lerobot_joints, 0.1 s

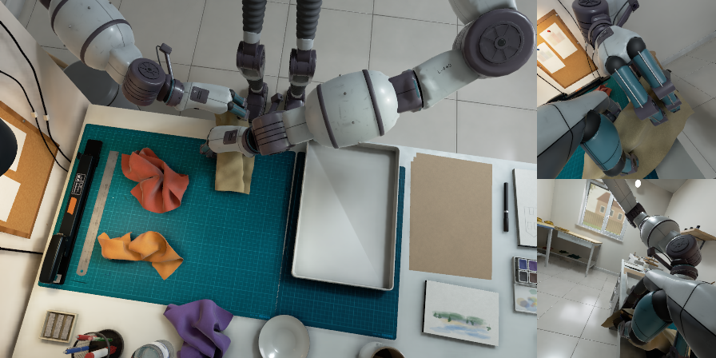R joints 49 55 -67 111 109 -40 -56, 453 -71 73, -18 38 -91, 20 92 35, 15, tips 22 41 153, 30 75 154, 6 77 154. L joints 81 31 -100 97 85 -38 -27, 553 -66 27, -6 0 -100, -5 100 0, 57, tips 21 -19 153, 30 -96 154, 6 -97 154. Torso joints 529. Base. Camera 924 78 1038, -29 -3 -96, -14 99 1
{"right_j1.pos": 48.7, "right_j2.pos": 55.4, "right_j3.pos": -66.8, "right_j4.pos": 110.5, "right_j5.pos": 109.4, "right_j6.pos": -40.0, "right_j7.pos": -55.5, "right_grip.pos": 12, "right_thumb_x.pos": 21.5, "right_thumb_y.pos": 41.1, "right_thumb_z.pos": 152.6, "right_index_x.pos": 30.2, "right_index_y.pos": 74.9, "right_index_z.pos": 153.7, "right_middle_x.pos": 5.9, "right_middle_y.pos": 77.3, "right_middle_z.pos": 154.0, "left_j1.pos": 80.7, "left_j2.pos": 31.4, "left_j3.pos": -99.8, "left_j4.pos": 96.8, "left_j5.pos": 85.0, "left_j6.pos": -37.6, "left_j7.pos": -26.9, "left_grip.pos": 48, "left_thumb_x.pos": 21.2, "left_thumb_y.pos": -19.3, "left_thumb_z.pos": 153.1, "left_index_x.pos": 29.5, "left_index_y.pos": -96.4, "left_index_z.pos": 154.4, "left_middle_x.pos": 5.7, "left_middle_y.pos": -97.1, "left_middle_z.pos": 154.2, "t1.pos": 528.8, "forward.pos": 0.0, "left.pos": 0.0, "turn_left.pos": 0.0}

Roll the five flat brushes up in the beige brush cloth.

{"right_j1.pos": 48.7, "right_j2.pos": 55.4, "right_j3.pos": -66.8, "right_j4.pos": 110.5, "right_j5.pos": 109.4, "right_j6.pos": -40.0, "right_j7.pos": -55.5, "right_grip.pos": 11, "right_thumb_x.pos": 21.4, "right_thumb_y.pos": 40.9, "right_thumb_z.pos": 152.3, "right_index_x.pos": 30.2, "right_index_y.pos": 75.1, "right_index_z.pos": 153.7, "right_middle_x.pos": 5.9, "right_middle_y.pos": 77.8, "right_middle_z.pos": 153.6, "left_j1.pos": 80.7, "left_j2.pos": 31.1, "left_j3.pos": -99.6, "left_j4.pos": 96.0, "left_j5.pos": 87.0, "left_j6.pos": -38.6, "left_j7.pos": -28.0, "left_grip.pos": 41, "left_thumb_x.pos": 21.2, "left_thumb_y.pos": -22.3, "left_thumb_z.pos": 153.1, "left_index_x.pos": 29.5, "left_index_y.pos": -92.6, "left_index_z.pos": 154.4, "left_middle_x.pos": 5.7, "left_middle_y.pos": -92.0, "left_middle_z.pos": 154.2, "t1.pos": 528.9, "forward.pos": 0.1, "left.pos": 0.1, "turn_left.pos": 0.0}
